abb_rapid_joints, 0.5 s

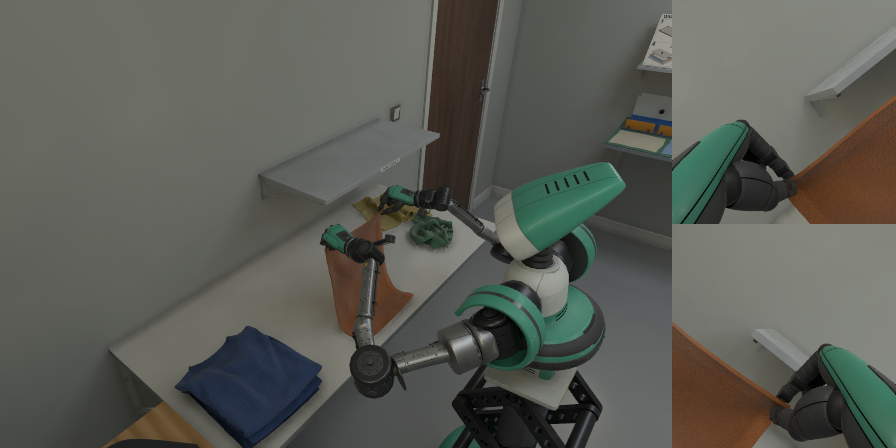R joints 48 33 -25 118 20 -67 30, 606 -139 334, 62 12 -78, 76 16 63, 0, tips 15 38 125, 17 51 125, 7 45 63, -10 43 56, -22 42 51. L joints 73 54 -57 118 27 -55 56, 606 133 332, 61 -14 -78, -76 17 -63, 0, tips 14 -40 125, 16 -53 126, 6 -45 63, -10 -43 56, -22 -41 51. Torso joints 260. Base. Camera -196 1052 1170, 55 -65 -53, -77 -64 -2
T_ROB_R: MoveAbsJ [47.9,33.1,-24.8,117.9,20.3,-66.9,30.0], vmax, fine, tool0;
T_ROB_R: g_MoveTo 0.0;
T_ROB_R: Set_thumb [14.6,37.7,124.7];
T_ROB_R: Set_index [16.7,50.9,125.5];
T_ROB_R: Set_middle [6.7,45.2,62.6];
T_ROB_R: Set_ring [-10.0,42.7,55.7];
T_ROB_R: Set_little [-21.7,41.6,50.8];
T_ROB_L: MoveAbsJ [73.2,54.4,-57.1,117.6,27.1,-55.3,55.6], vmax, fine, tool0;
T_ROB_L: g_MoveTo 0.0;
T_ROB_L: Set_thumb [13.6,-40.2,125.2];
T_ROB_L: Set_index [16.3,-53.2,126.1];
T_ROB_L: Set_middle [6.3,-44.9,63.0];
T_ROB_L: Set_ring [-9.9,-43.0,55.9];
T_ROB_L: Set_little [-21.8,-41.4,50.8];
Set_torso [259.6];
Set_base [0.0,0.0,0.0];

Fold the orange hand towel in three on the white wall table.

T_ROB_R: MoveAbsJ [46.1,30.5,-28.1,107.1,14.4,-54.8,29.9], vmax, fine, tool0;
T_ROB_R: Set_thumb [17.8,62.0,114.8];
T_ROB_R: Set_index [21.3,27.0,114.0];
T_ROB_R: Set_middle [6.7,44.9,63.2];
T_ROB_R: Set_ring [-10.3,42.4,55.9];
T_ROB_R: Set_little [-21.2,41.3,51.1];
T_ROB_L: MoveAbsJ [68.8,48.4,-59.3,106.6,17.5,-47.3,57.5], vmax, fine, tool0;
T_ROB_L: g_MoveTo 0.1;
T_ROB_L: Set_thumb [18.2,-69.8,112.0];
T_ROB_L: Set_index [22.3,-24.9,111.9];
T_ROB_L: Set_middle [6.3,-44.6,63.1];
T_ROB_L: Set_ring [-10.1,-43.3,55.7];
T_ROB_L: Set_little [-21.4,-41.4,50.7];
Set_base [0.0,0.1,0.0];
